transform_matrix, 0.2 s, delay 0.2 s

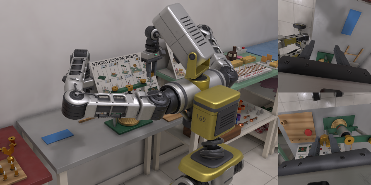R 369 -55 279, 0 -1 -100, -10 100 -1, 27. L 384 332 231, 0 0 -100, 100 -6 0, 59. Base. Camera -699 970 854, 68 -60 -42, -65 -76 3
right matrix: -0.995 -0.096 -0.002 0.369 -0.096 0.995 -0.006 -0.055 0.003 -0.006 -1.000 0.279; gripper: 0.027
left matrix: 0.058 0.998 0.000 0.384 0.998 -0.058 0.003 0.332 0.003 0.000 -1.000 0.231; gripper: 0.059
base: 0.000 0.000 0.000

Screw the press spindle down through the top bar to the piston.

right matrix: -0.810 -0.586 0.001 0.412 -0.586 0.810 -0.004 0.020 0.001 -0.004 -1.000 0.303; gripper: 0.000
left matrix: 0.057 0.998 -0.001 0.384 0.998 -0.057 0.002 0.332 0.002 -0.002 -1.000 0.231
